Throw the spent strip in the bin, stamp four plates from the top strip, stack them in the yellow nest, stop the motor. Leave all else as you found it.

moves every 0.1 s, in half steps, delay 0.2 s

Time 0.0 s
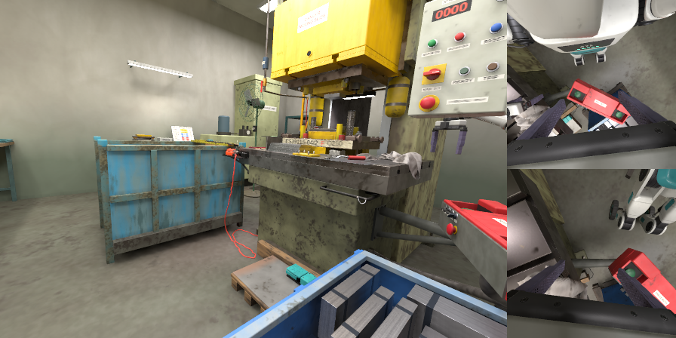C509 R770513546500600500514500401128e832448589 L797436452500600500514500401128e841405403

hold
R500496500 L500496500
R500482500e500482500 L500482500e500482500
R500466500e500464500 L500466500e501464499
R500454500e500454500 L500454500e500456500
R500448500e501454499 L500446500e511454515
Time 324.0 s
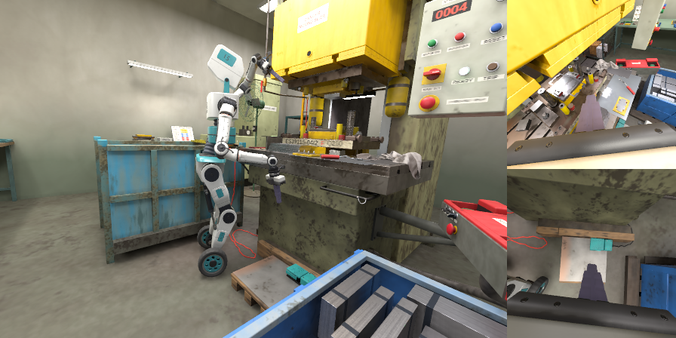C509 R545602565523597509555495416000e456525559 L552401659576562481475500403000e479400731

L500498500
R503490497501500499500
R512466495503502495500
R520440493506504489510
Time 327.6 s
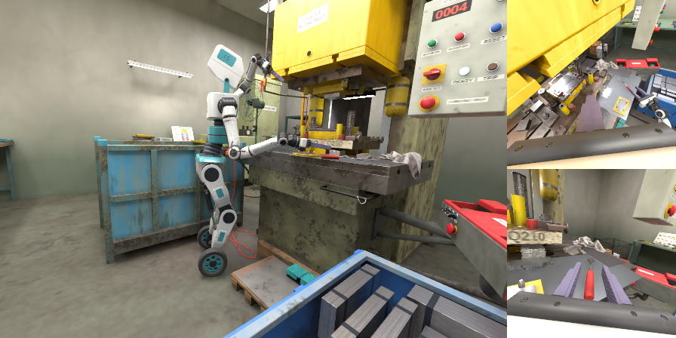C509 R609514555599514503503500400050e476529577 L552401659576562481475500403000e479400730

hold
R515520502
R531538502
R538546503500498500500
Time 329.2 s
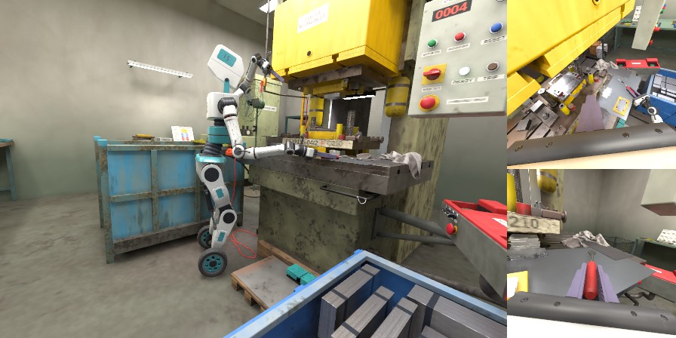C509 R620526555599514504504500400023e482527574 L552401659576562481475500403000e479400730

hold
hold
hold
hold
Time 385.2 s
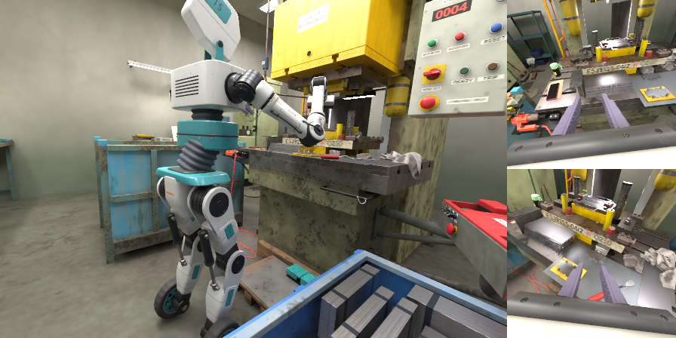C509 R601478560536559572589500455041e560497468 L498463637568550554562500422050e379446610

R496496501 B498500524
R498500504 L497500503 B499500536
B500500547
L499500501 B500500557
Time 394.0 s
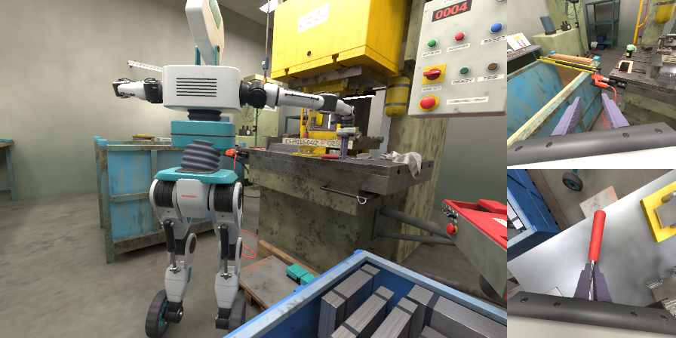C509 R631529554500600500496500600008e581463498 L402463642524550583596500472050e321446552

R499484501498528507500
R500488500497534500500
R503490500497536494500
R504490499499536493500
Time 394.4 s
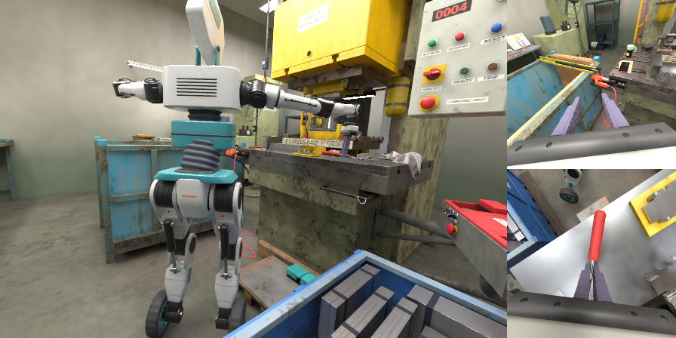C509 R632526554490599500507500600008e580466506 L402463642524550583596500472050e321446553

R503490497499536493500
R501492499497536494500
R499496499499536496500
R499496499499536496500
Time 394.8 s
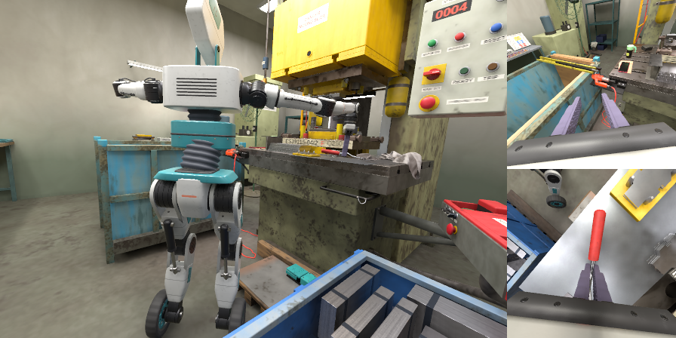C509 R632524554494600501534501594008e581464502 L402463642524550583596500472050e321446552

R499494499499536496500
R500494500499536496500
R500496500499536496500
R501498499499538499500
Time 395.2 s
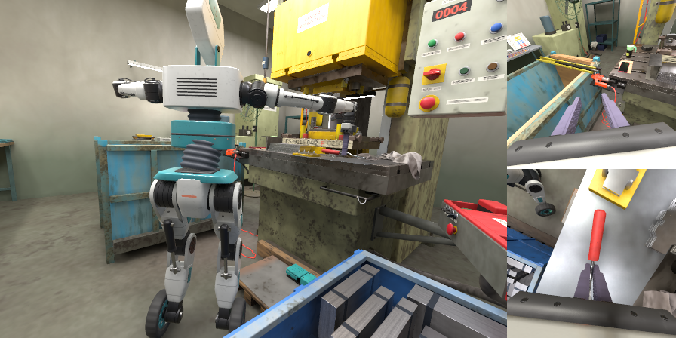C509 R632523553498600501559501581008e581462499 L402463642524550583596500472050e321446552

R501498499500538500500
R500498500500536500500
R500498500500536500500
R500498500501536501500
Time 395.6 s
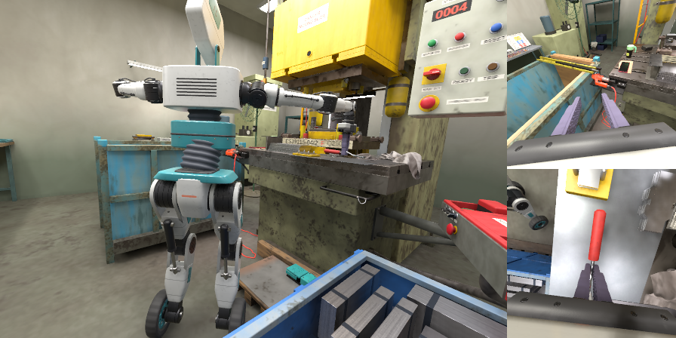C509 R632523553500600500579500561008e582462498 L402463642524550583596500472050e321446552

R500498500500536500500
R500500500500536500500
R500500500501536499500
R500500500501536499500
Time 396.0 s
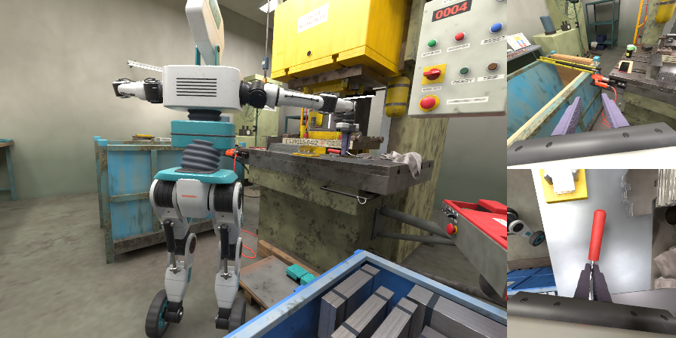C509 R632523553500600500593500537008e582462499 L402463642524550583596500472050e321446552

R500498500500536500500
R500498500501536501500
R500500500500536500500
R500500500500536500500
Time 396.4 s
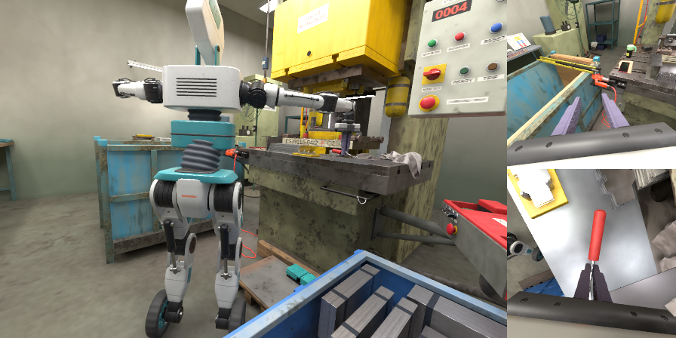C509 R632523553500600500599500510008e582462498 L402463642524550583596500472050e321446552

R499500501500536500500
R500500500500538500500
R500500500500538500500
R501500501501536499500
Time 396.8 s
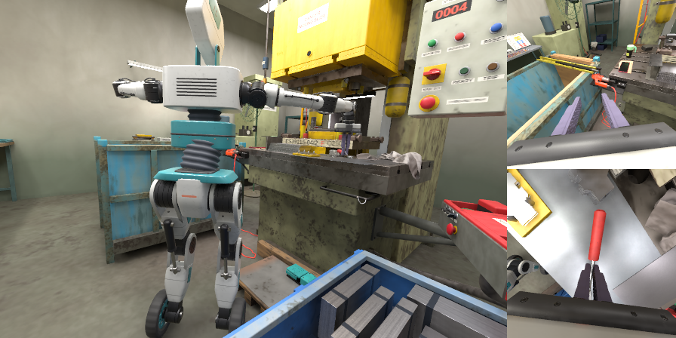C509 R632523553500600500598500482008e582462498 L402463642524550583596500472050e321446552

R501500501501536499500
R500498500500536500500
R500500500500536500500
R501502501500536500500
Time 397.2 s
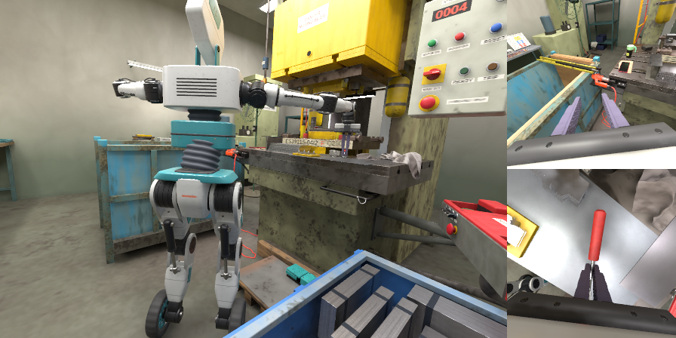C509 R633523553501600500589499455008e582462498 L402463642524550583596500472050e321446552

R501502501500536500500
R500502503500536500500
R500502503501536499500
R501504501501536499500
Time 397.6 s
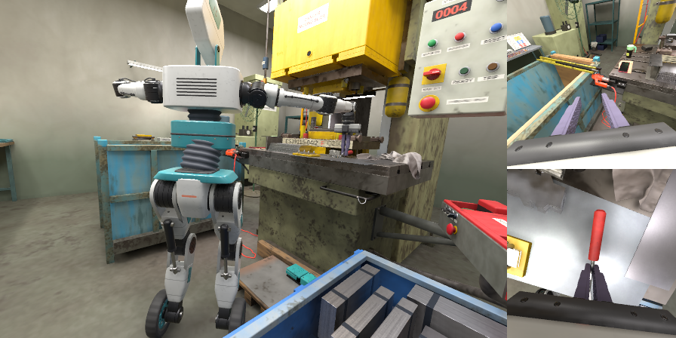C509 R633524553500600500573500432008e581463499 L402463642524550583596500472050e321446552

R501504501500536500500
R501506501501538501500
R501506501500538500500e497512503
R501506501500536500500
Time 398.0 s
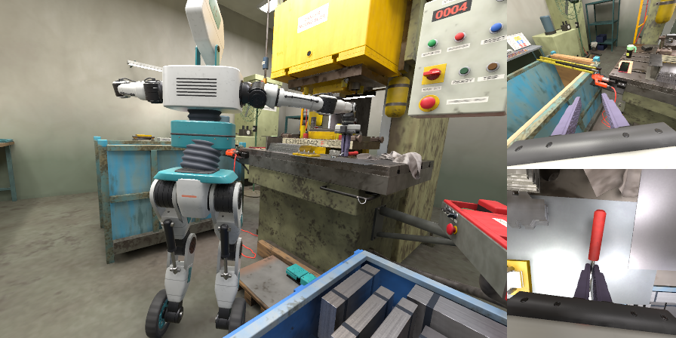C509 R633525554500600500552500415008e581464500 L402463642524550583596500472050e321446552

R500506503500536500500
R501504501500534500500
R501504501500532500500
R501510501500524500500
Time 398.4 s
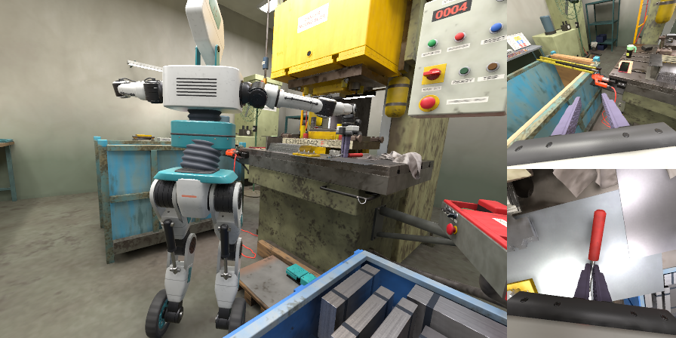C509 R633526554500600500526500403008e581466501 L402463642524550583596500472050e321446552

R500516500500514500532
R499512499500506500500
R499504501
hold
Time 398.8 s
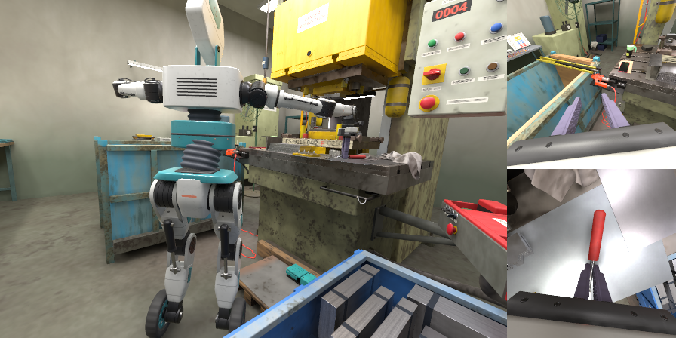C509 R633529554500600500508500400008e581467501 L402463642524550583596500472050e321446552

hold
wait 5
R501500499
hold
hold
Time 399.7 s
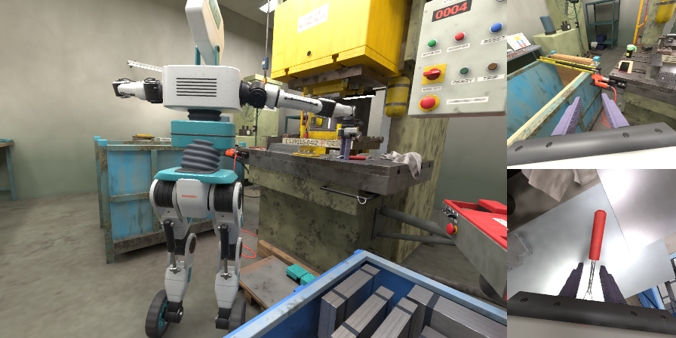C509 R633529555500600500507500400040e581467501 L402463642524550583596500472050e321446552

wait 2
R500496500
R500472500
R496446504501498499500
R479432519506490495500
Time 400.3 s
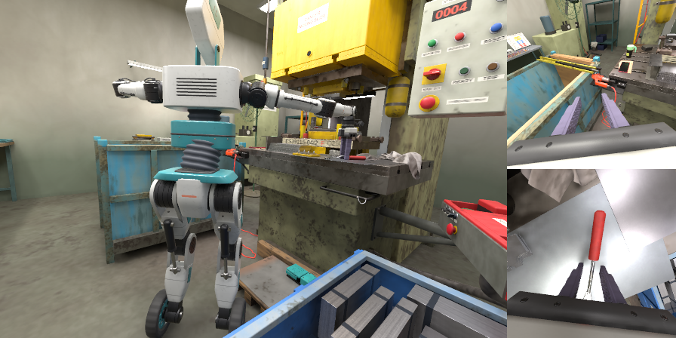C509 R633529554500600500507500400040e581467501 L402463642524550583596500472050e321446552

R460434536509482492500
R445450549512476489500
R435466559516472488503
R429474559518470490500
